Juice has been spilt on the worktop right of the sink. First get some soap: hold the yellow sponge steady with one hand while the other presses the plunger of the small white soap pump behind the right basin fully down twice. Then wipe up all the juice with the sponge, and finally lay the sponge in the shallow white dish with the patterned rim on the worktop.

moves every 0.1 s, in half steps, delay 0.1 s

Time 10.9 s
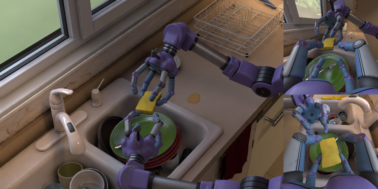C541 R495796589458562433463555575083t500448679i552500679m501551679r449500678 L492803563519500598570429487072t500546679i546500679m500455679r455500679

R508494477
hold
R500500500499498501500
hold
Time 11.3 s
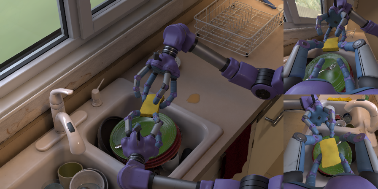C541 R496795586461561432460556573084t500448679i552500679m500552679r448500679 L492804564519500598570429487072t500546679i546500679m500455679r455500679

hold
L504500518
L507500538
L509500548
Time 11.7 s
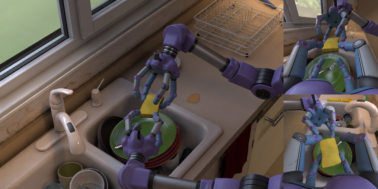C541 R496795586461561431460556573084t500448679i552500679m500552679r448500679 L493804568519500598570429487072t500546679i546500679m500454679r455500679

L506498542
L504500527
hold
hold
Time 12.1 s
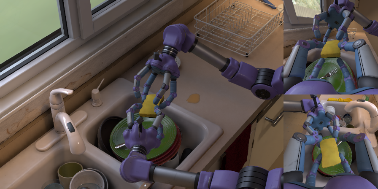C541 R496795586461561431460556573084t500448679i552500679m500552679r448500679 L494803574519500598570429487072t500546679i546500679m500454679r455500679

Rm498498499 Lt500496500i496500500m500504500r504500500
Lt500492498i489500497m500511497r511500497
Rr502502500 Lt500496500i496500500m500504500r504500500
Rm498498500 Lt500490496i486500495m500514495r514500495
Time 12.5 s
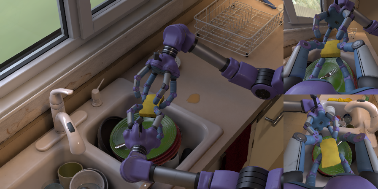C541 R496795586461561431460556573084t500448679i552500679m500552678r448500679 L494804573519500598570429487059t500540678i539500677m500461677r461500677

Lt500498501i499500502m500501502r501500502
Lt500497499i496500499m500504499r504500499
Rr503502499 Lt500489496i484500493m500516493r516500493
Lt500497499i495500498m500505498r505500498
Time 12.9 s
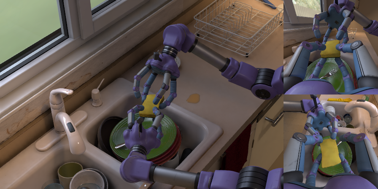C541 R496795586461561431460556573084t500448679i552500679m499552679r448500679 L494804573519500598570429487046t500534676i532500676m500468676r468500676

Lt500491496i485500494m500515494r515500494
Lt500508504i512500506m500488506r488500506
Lt500503504i507500506m500493506r493500506
Rm499497499 Li508500505m500493505r492500505
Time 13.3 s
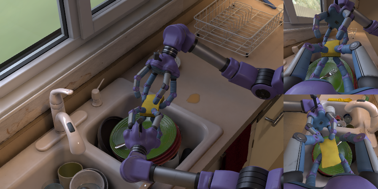C541 R496795586461561431460556573084t500448679i552500679m499552679r448500679 L494804573519500598570429487046t500534678i531500677m500468677r469500677

Lt500502501m500498501r498500501
Rm499497500 Lt500489495i482500492m500518492r517500492
Lt500495500i495500500m500505500r505500500
Rm500498500 Lt500497501r502500501
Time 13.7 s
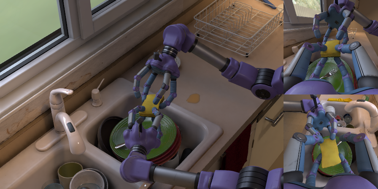C541 R496795586461561431460556573084t500448679i552500679m500552679r448500679 L494804573519500598570429487033t500528677i524501676m499475676r476500675

Lt500500502
Lt500491496i486499494m501514494r512500495
Lt500480489i471500483m501529483r528500484
Lt500472482i459500471m500541471r540500472
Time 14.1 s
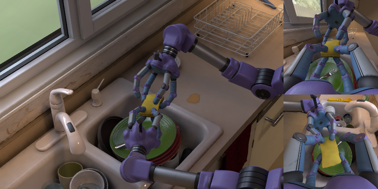C541 R496795586461561431460556573084t500448679i552500679m501552679r448500679 L494804573519500598570429487022t500522676i519501675m499481675r481499675

Rm498498499 Lt500476485i466499475m501534475r534501476
Li471497479m502528480r528501480
L499500499t500481488
hold
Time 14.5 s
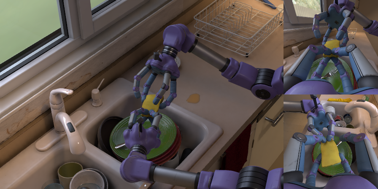C541 R496795586461561431460556573083t500448679i552500679m501551679r448500679 L494804574519500598570429487011t500517673i513503672m499487672r486499672

R500498500t500495500i505500500m497504500r497502500 Lm501528479
R497494497m497505500r496502500 Lt500481487i472497479r528501479
R497490494t500494500i506500500m497507500r494502500
R497490494t500494500i507500500m498509500r492502500
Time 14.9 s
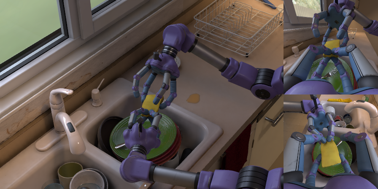C541 R496794586461561431460556573093t500443679i556500679m499556679r443500679 L494804574519500598570429487011t500517673i513503672m499487672r486499672

R497490494t500495500m499509500r492501500
R497492494t500491500i509500500m499513499r488501499
R499494496t500494500i506500500m500510499
Rt500492500i509500500m501509500r491499499
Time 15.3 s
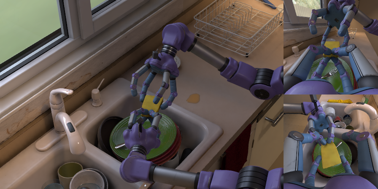C541 R495793585461561431460556573115t500435679i565500679m498569678r432502679 L494804573519500598570429487011t500517673i513503672m499487672r486499672

Rt500495500m502503500r497499500
Rm501500501
R501500504
R510494521
